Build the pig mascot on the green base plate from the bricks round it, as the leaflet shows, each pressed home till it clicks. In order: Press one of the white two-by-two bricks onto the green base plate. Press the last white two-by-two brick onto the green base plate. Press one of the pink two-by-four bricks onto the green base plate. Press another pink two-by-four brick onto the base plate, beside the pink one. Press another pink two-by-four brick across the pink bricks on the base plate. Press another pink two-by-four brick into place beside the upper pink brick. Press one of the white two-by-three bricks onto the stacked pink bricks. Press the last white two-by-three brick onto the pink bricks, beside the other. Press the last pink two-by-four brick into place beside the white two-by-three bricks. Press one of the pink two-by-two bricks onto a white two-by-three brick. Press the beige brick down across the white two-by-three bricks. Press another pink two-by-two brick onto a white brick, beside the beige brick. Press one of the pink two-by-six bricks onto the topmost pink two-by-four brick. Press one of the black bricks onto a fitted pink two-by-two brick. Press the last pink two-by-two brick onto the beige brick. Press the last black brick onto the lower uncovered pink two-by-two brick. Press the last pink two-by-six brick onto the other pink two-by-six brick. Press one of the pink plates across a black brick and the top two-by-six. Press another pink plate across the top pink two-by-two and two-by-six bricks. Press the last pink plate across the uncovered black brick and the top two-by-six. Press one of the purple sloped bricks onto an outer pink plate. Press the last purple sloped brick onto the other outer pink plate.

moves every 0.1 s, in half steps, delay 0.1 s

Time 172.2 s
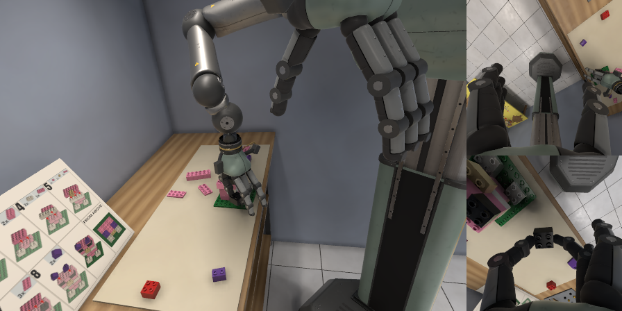C527 R487608406500600500570500429027t500476644i523581644m500521646r477578645e471502468 L521523319500600500437500578126t500576645i523426647m500426647r477426647e585432284

R502452558502478498500
R500458578502470500500
R503466588500466500500
R501472590500466500500
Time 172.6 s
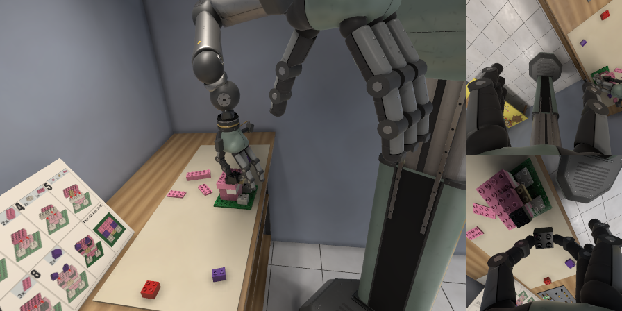C527 R487598419500600500582500443027t500476644i523577645m500521646r477578645e478495482 L521523319500600500437500578126t500576645i523426647m500426647r477426647e585432284

R501480590500466500500
R501486586500466500500
R500492576502470500500
R502502562502476500500
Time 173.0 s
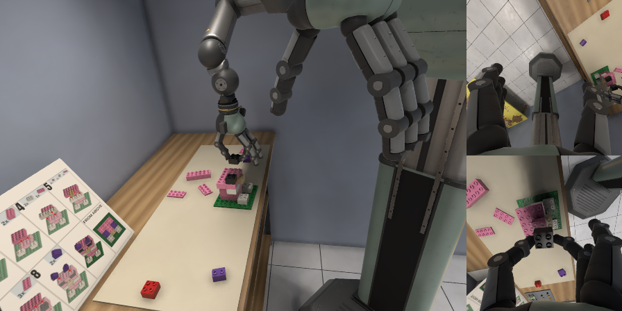C527 R487594439500600500594500465027t500476644i523577645m500521646r477578645e495488501 L521523319500600500437500578126t500576645i523426647m500426647r477426647e585432284

R501518540500484500500
R503530518500492500500
R502540506
R502544502
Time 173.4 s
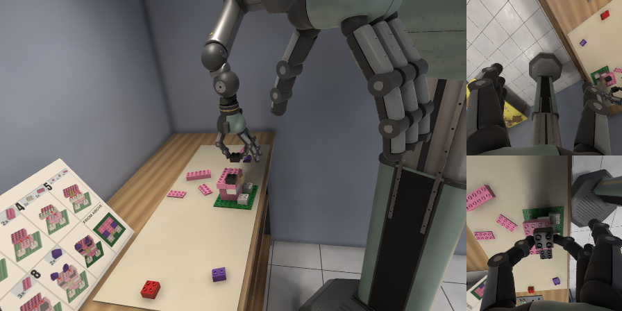C527 R487599446500600500597500476027t500476644i523577645m500521646r477578645e502486506 L521523319500600500437500578126t500576645i523426647m500426647r477426647e585432284

R504534502
R502518500
R504506500
hold
